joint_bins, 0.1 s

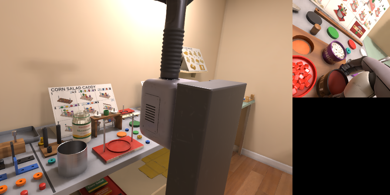R joints 113 106 58 65 -86 -42 -9, 315 -684 913, -1 0 -100, 83 -55 -1, 47, tips 14 7 105, 20 66 105, 5 67 105, -8 36 47. Torso joints 813. Base. Camera -291 431 1317, 70 -68 -23, -69 -72 6

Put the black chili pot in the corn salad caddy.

128 128 128 128 128 128 128 146 128 124 128 128 130 128 128 130 128 128 128 128 128 128 128 128
